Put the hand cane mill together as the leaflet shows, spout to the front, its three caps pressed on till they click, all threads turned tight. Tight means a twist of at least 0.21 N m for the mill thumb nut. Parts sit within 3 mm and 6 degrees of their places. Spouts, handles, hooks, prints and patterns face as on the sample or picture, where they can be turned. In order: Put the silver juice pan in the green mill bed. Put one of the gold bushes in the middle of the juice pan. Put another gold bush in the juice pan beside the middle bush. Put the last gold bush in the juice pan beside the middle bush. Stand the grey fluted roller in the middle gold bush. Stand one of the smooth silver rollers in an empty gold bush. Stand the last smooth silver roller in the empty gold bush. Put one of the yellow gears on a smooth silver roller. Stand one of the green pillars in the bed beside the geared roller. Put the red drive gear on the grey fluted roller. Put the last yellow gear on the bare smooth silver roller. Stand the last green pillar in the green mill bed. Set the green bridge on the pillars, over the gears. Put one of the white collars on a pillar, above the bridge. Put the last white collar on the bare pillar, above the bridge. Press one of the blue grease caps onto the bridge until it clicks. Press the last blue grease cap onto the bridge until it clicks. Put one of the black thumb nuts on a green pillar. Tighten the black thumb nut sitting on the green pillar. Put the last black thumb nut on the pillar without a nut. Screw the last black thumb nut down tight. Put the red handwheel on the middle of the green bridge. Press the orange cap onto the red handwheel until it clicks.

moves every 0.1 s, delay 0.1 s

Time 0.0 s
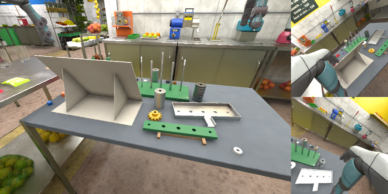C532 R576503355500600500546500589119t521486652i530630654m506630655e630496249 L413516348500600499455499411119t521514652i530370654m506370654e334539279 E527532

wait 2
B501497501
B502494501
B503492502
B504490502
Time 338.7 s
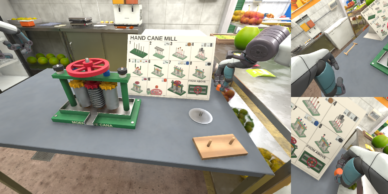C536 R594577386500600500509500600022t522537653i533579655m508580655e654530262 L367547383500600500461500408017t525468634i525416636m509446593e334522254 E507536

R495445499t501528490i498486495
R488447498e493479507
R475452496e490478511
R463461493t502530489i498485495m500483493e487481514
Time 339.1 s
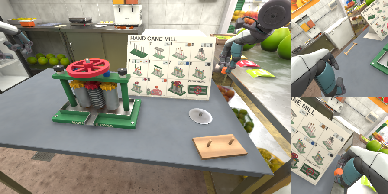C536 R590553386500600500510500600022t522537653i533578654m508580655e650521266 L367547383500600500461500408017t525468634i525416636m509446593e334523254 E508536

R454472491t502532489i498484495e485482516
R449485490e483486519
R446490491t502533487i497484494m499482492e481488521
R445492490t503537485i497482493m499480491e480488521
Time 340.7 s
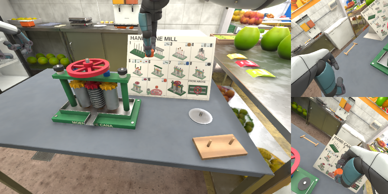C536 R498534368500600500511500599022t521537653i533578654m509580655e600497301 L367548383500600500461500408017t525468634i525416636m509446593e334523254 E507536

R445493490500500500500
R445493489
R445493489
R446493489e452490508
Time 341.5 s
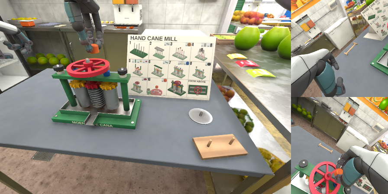C536 R453528359500600500511500599022t521537653i533578654m509580655e562489309 L367548384500600500461500408017t525468634i525416636m509446593e335523254 E508536

R494507499
hold
hold
hold
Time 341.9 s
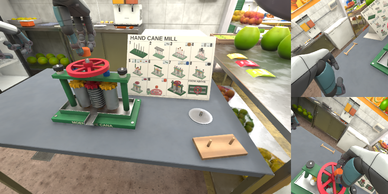C536 R450530359500600500511500599022t521537653i533578654m509580655e560490309 L367548383500600500461500408017t525468634i525416636m509446593e334523254 E508536

hold
R500500501500501500500
hold
R500500500
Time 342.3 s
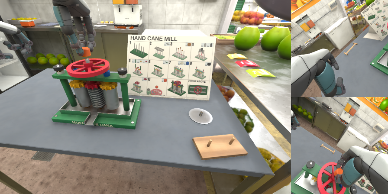C536 R450530359500600500512500599022t521537653i533578654m509580655e560490309 L367548383500600500461500408017t525468634i525416636m509446593e334523254 E508536

hold
R500502499
R500504499501500499500
R500505499501500498500
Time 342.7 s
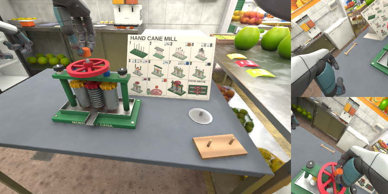C536 R450531359500600500512499599022t521537653i533578654m509580655e560490309 L367547383500600500461500408017t525468634i525416636m509446593e334523254 E507536

R500505498
R500505499501500499500
R500505500
R500504500
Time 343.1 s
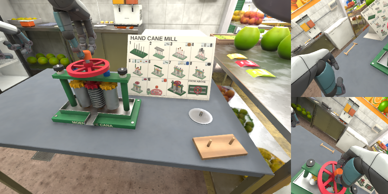C536 R450533358502600502512498599022t521537653i533578654m509580655e559491310 L367547383500600500461500408017t525468634i525416636m509446593e334523254 E507536

R500504500
R500503500
hold
hold
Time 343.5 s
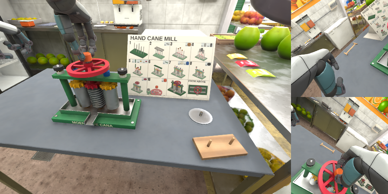C536 R450535358502600502512498599022t521537653i533578654m509580655e559491310 L367548383500600500461500408017t525468634i525416636m509446593e334523254 E507536

hold
R500503500
R500506500
R500508500e502501500
R500508500e502501500
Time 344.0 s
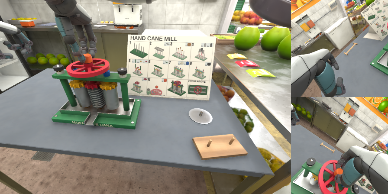C536 R450536358502600502512498599021t521537653i533578654m509580655e560492310 L367547383500600500461500408017t525468634i525416636m509446593e334523254 E507536

R500512500e501505502
R500515501e501507503
R500517501e501507503
R500519501e501507503
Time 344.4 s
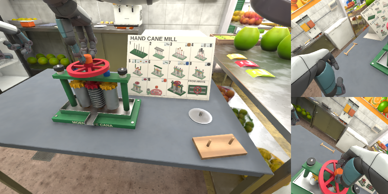C536 R450537359502600503512497599021t521538653i534578654m509580654e560492311 L367547384500600500461500408017t525468634i525416636m509446593e334523255 E507536

hold
hold
R500509502t503528491i498486496m499485495
R500502501t501510498i499495499m500495499
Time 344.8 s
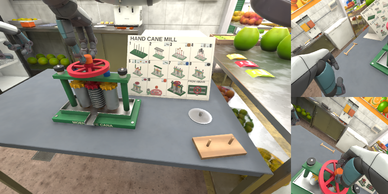C536 R450536358502600503512497599021t522538653i534578654m509581654e560492311 L367547384500600500461500408017t525468634i525416636m509446593e334523255 E508536

R500501501t500500499i500501500m501500500
R500501501t500500499m500501500
Rt500501500i500501500
R500501500t500501500i500501500m500501500
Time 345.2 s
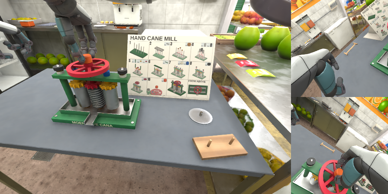C536 R450536358502600502512498599026t521535653i534580654m508582655e560492310 L367547383500600500461500408017t525468634i525416636m509446593e334523254 E508536

Rt500499500i500503500m500503500
Rt500495500i500507500m500506500
Rt500494500i500507500m500507500
Ri500503500m500503500
Rt500499500m501499500
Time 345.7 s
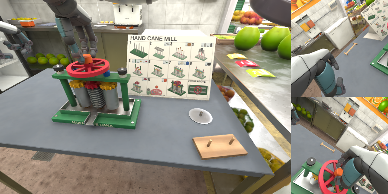C536 R450536358502600502512498599037t521530653i534586654m509588655e560492310 L367547383500600500461500408017t525468634i525416636m509446593e334523254 E507536

hold
Rm500498500
hold
R501493500
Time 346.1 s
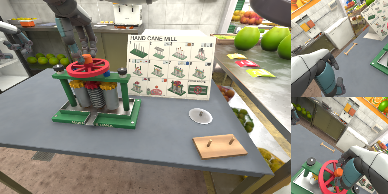C536 R450536358502600502512498599036t521530653i534586654m509586655e560492310 L367547383500600500461500408017t525468634i525416636m509446593e334523254 E507536

R503486499
R518488497500498500500e520494495
R536497494500496501500e541499494
R550503493499496501500e553507494
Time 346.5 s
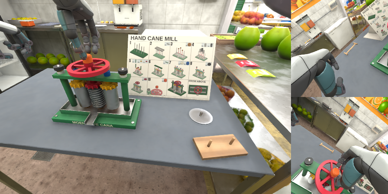C536 R458532357502600502509498600036t521530653i534586654m509586655e569490308 L367548383501600500461500408017t525468634i525416636m509446593e335523254 E507536

R554506493499496501500e555510492
R554508493499496500500e557512489
R553508491499495500500e556511485
R553509491499495500500e556515483
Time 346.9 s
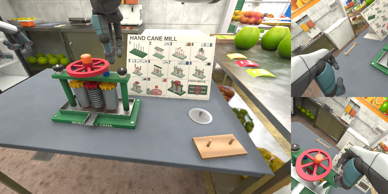C536 R481535353501600501503498600036t521530653i534586654m509586655e593495303 L367547383500600500461500408017t525468634i525416636m509446593e334523254 E508536

R553509492499495500500e554517481
R554510492499496500500e553516477
R553510492499496500500e550515474
R552512492499495500500e550519472
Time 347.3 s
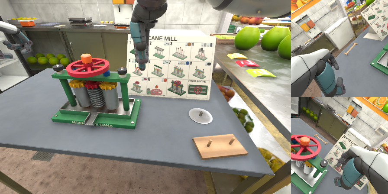C536 R504539349500600501496499600036t521530653i534586654m509586655e617502293 L367547383500600500461500408017t525468634i525416636m509446593e334523254 E507536

R552512492499495500500e548519469
R550512492499496500500
R546513492499496500500
R535510495499497500500
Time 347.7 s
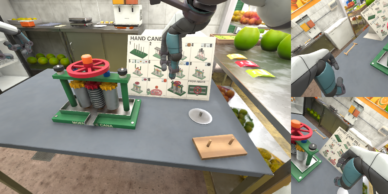C536 R526545346500600501489499599036t521530653i534586654m509586655e636511280 L367548384500600500461500408017t525468634i525416636m509446593e334523254 E508536

R523507497499498500500
R512503498
hold
hold
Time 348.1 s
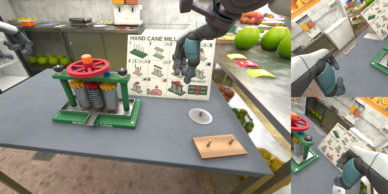C536 R532547345500600500487500599036t521530653i534586654m509586655e642515275 L367548384500600500461500408017t525468634i525416636m509446593e334523254 E507536

hold
hold
hold
hold
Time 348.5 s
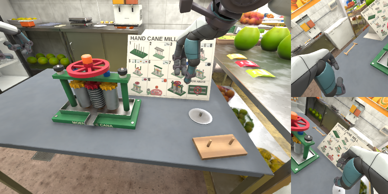C536 R532547345500600500487500599036t521530653i534586654m509586655e641515275 L367548384500600500461500408017t525468634i525416636m509446593e334523254 E507536

hold
hold
hold
hold
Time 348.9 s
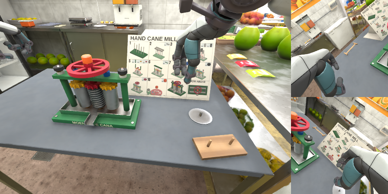C536 R532547345500600500487500599036t521530653i534586654m509586655e641515275 L367548384500600500461500408017t525468634i525416636m509446593e334523254 E507536

done
